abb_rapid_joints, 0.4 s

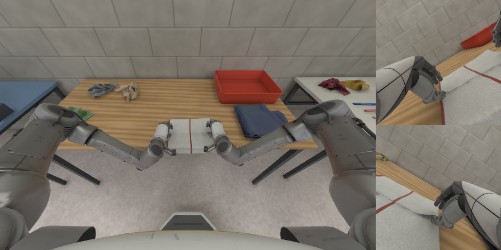R joints 67 48 -119 112 -27 -78 139, 611 -127 35, 56 14 -81, 82 1 57, 27, tips 15 29 134, 25 72 135, 7 72 136, -11 72 131. L joints 65 46 -117 115 -26 -82 135, 592 106 40, 57 -14 -81, -82 1 -57, 27, tips 15 -29 134, 25 -72 135, 7 -72 135, -11 -73 131. Torso joints 726. Base. Head 0 49. Camera 134 0 622, 66 0 -75, 0 -100 0
T_ROB_R: MoveAbsJ [67.0,47.9,-119.0,112.2,-26.9,-78.2,138.8], vmax, fine, tool0;
T_ROB_R: g_MoveTo 27.4;
T_ROB_R: Set_thumb [14.9,28.7,134.4];
T_ROB_R: Set_index [24.6,72.2,135.2];
T_ROB_R: Set_middle [6.6,72.4,135.7];
T_ROB_R: Set_ring [-11.4,72.4,131.1];
T_ROB_L: MoveAbsJ [65.2,46.0,-117.0,115.0,-26.3,-82.4,135.1], vmax, fine, tool0;
T_ROB_L: g_MoveTo 27.1;
T_ROB_L: Set_thumb [15.0,-28.8,134.2];
T_ROB_L: Set_index [24.7,-72.1,135.4];
T_ROB_L: Set_middle [6.8,-72.1,135.3];
T_ROB_L: Set_ring [-11.1,-72.8,131.5];
Set_torso [726.2];
Set_base [0.0,0.0,0.0];
Set_head [0.1,48.6];

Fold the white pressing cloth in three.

T_ROB_R: MoveAbsJ [65.8,48.1,-120.0,115.5,-28.3,-81.8,138.0], vmax, fine, tool0;
T_ROB_R: Set_thumb [14.6,28.9,134.4];
T_ROB_R: Set_index [24.7,72.0,135.2];
T_ROB_R: Set_ring [-11.4,72.5,131.1];
T_ROB_L: MoveAbsJ [64.0,46.0,-117.4,117.3,-27.4,-85.1,134.2], vmax, fine, tool0;
T_ROB_L: g_MoveTo 27.3;
T_ROB_L: Set_thumb [14.6,-28.6,134.0];
T_ROB_L: Set_middle [6.8,-72.0,135.3];
T_ROB_L: Set_ring [-10.9,-72.7,131.1];
Set_base [-0.1,0.0,0.0];
